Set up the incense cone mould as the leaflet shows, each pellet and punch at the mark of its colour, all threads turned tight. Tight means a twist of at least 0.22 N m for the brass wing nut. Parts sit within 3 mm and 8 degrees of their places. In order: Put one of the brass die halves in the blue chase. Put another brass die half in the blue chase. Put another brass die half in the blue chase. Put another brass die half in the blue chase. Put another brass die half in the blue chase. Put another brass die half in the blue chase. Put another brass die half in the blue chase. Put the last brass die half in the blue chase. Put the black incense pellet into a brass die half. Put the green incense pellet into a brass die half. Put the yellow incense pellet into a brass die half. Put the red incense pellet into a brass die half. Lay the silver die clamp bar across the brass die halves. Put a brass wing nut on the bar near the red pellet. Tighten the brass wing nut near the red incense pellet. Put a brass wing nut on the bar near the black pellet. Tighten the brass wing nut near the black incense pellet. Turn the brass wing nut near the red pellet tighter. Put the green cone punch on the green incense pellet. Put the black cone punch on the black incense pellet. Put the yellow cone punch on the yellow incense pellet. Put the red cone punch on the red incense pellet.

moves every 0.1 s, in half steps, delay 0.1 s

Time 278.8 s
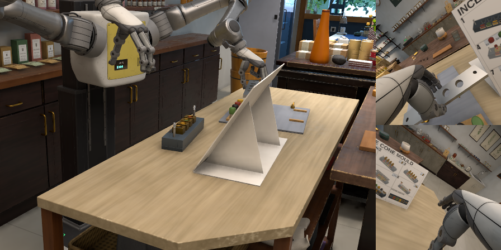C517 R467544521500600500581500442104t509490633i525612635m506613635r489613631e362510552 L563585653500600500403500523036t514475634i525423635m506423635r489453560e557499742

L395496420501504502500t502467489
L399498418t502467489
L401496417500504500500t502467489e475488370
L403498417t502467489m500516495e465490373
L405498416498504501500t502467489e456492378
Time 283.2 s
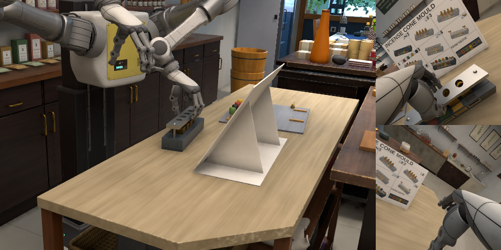C517 R467544521500600500581500442104t509490633i525612635m506613635r489613631e363510552 L502599597500600501404499529036t514475634i526423635m507423635r489453560e531504661

L499508503t499467489
L499496503t499467489
Lt499467489
Lt499467489
Lt499467489
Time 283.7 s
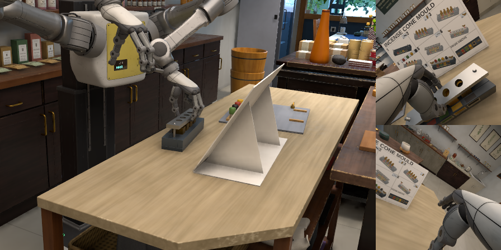C517 R467544521500600500581500442104t509490633i525612635m506613635r489613631e363510552 L502600597500600500404500529036t514475634i526423635m507423635r489453560e531505661

Lt499467488m500516494
Lt499467488
Lt499467489
L499492503t499467489
L499486503t499467489
L499486503t499467489
Lt499467489
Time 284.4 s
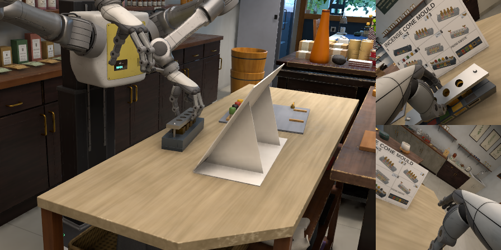C517 R467544520500600500581500442104t509490633i525612635m506613635r489613631e363510552 L503599597500600500404499529036t514475634i526423635m507423635r489453560e531505661

L498494504500502500500t499467489
Lt499467489
L499496503t499467489
Lt499467489
Lt499467489
Lt499467489
Lt499467489
Lt499467489
Lt499467489
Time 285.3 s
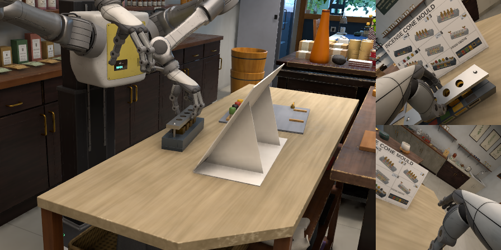C517 R467544521500600500581500442104t509490633i525612635m506613635r489613631e363510552 L503598597500600501405499530036t514475634i526423636m507423635r489453560e531504662

Lt499467489
L498496504501500497500t499467489
L498498504499500496500t499467489
L498502504t499467489
L499506503t499467489
L499508503t499467489
L499508503t499467489
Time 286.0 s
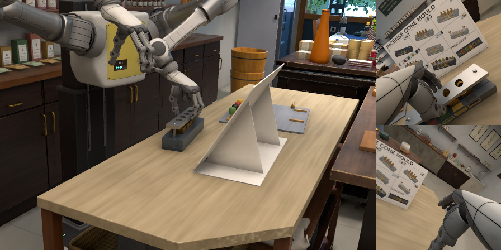C517 R466544520500600500581500442104t509490633i525612635m506613635r489613631e362510552 L502599597502600500404501530036t514475634i526423635m507423635r489453560e530505661

L499508503t499467489
L499496503t499467489
Lt499467489
Lt499467489
Lt499467489
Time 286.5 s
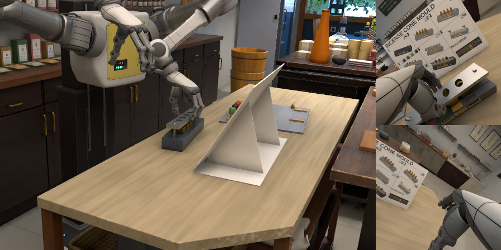C517 R467544520500600500581500442104t509490633i525612635m506613635r489613631e363510552 L503600597501600500405501530036t514476634i526424635m507423635r489453560e530505661

Lt499467489
Lt499467489
Lt499467489
L499490503t499467489
L499484503t499467489
L499486503500500500500t499467489
Lt499467489
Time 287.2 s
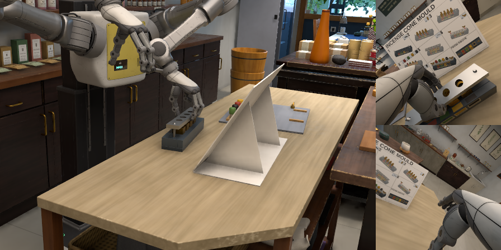C517 R467544520500600500581500442104t509490633i525612635m506613635r489613631e363510552 L503599597501600500405501530036t514475634i526423635m507423635r489453560e530505661

Lt500467489
Lt500467489
Lt500467489
Lt500467489
Lt500467489
Lt500467489
Lt500467489
Lt500467489
L498496504500500500500t500467489
Lt500467489
L499500503500498500500t500467489
L499506503t500468489
L499508503t500467489
L499508503t500467489
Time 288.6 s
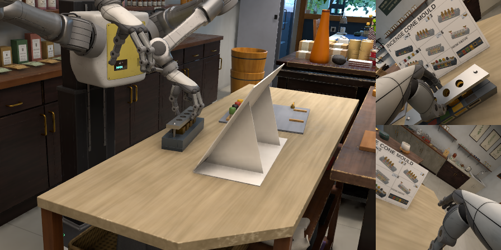C517 R467544521500600500581500442104t509490633i525612635m506613635r489613631e363510552 L502599597501600501404501528036t514475634i526424635m508423635r489453560e530505661

L499508503t500467489
L499508503t500467489
L499496503t500467489
Lt500467489
Lt500467489
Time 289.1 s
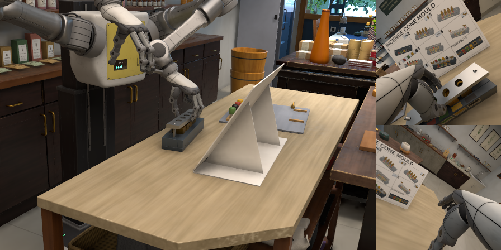C517 R466544521500600500581500442104t509490633i525612635m506613635r489613631e363510552 L502600597501600500404501528036t514475634i526424635m508423635r489453560e530506660

Lt500467489
Lt500467489
Lt500467489
L499494503t500467489
L499488503t500467489
L499484503t500467489
